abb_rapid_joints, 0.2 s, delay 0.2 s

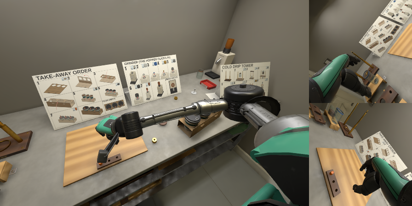R joints 75 45 -92 122 26 -57 56, 455 -17 133, 22 0 -97, 79 59 18, 32, tips 15 14 125, 15 79 125, 6 43 74, -10 40 66, -21 39 59. L joints -22 39 44 130 69 -57 -25, 422 403 245, 47 3 -88, -83 35 -43, 96, tips 15 10 124, 21 -104 125, 4 -104 125, -12 -105 122, -28 -102 104. Torso joints 289. Base. Head -26 36. Camera 113 -39 574, 68 -36 -64, -44 -90 4
T_ROB_R: MoveAbsJ [74.8,44.6,-92.3,122.0,26.4,-57.1,55.7], vmax, fine, tool0;
T_ROB_R: g_MoveTo 31.9;
T_ROB_R: Set_thumb [15.3,14.2,124.7];
T_ROB_R: Set_index [15.0,78.8,125.4];
T_ROB_R: Set_middle [6.2,43.4,74.1];
T_ROB_R: Set_ring [-10.0,39.9,65.9];
T_ROB_R: Set_little [-21.2,38.9,59.4];
T_ROB_L: MoveAbsJ [-22.4,38.7,43.7,130.0,68.9,-57.2,-25.3], vmax, fine, tool0;
T_ROB_L: g_MoveTo 96.0;
T_ROB_L: Set_thumb [15.2,10.0,123.7];
T_ROB_L: Set_index [21.0,-104.4,124.7];
T_ROB_L: Set_middle [3.9,-104.1,125.1];
T_ROB_L: Set_ring [-12.3,-105.1,121.8];
T_ROB_L: Set_little [-27.6,-101.7,103.7];
Set_torso [288.9];
Set_base [0.0,0.0,0.0];
Set_head [-26.5,35.6];

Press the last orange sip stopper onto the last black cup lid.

T_ROB_R: MoveAbsJ [68.8,31.1,-92.6,115.1,28.9,-66.8,64.2], vmax, fine, tool0;
T_ROB_R: g_MoveTo 31.3;
T_ROB_R: Set_thumb [15.3,14.3,124.7];
T_ROB_R: Set_index [15.0,78.8,125.1];
T_ROB_R: Set_middle [6.3,43.1,73.9];
T_ROB_R: Set_ring [-10.1,40.0,66.1];
T_ROB_R: Set_little [-21.0,39.6,58.5];
T_ROB_L: Set_thumb [15.4,10.0,123.9];
T_ROB_L: Set_index [21.0,-104.4,124.8];
T_ROB_L: Set_middle [3.9,-104.2,125.1];
T_ROB_L: Set_ring [-12.2,-105.3,121.7];
T_ROB_L: Set_little [-27.9,-103.1,102.9];
Set_head [-26.4,35.6];
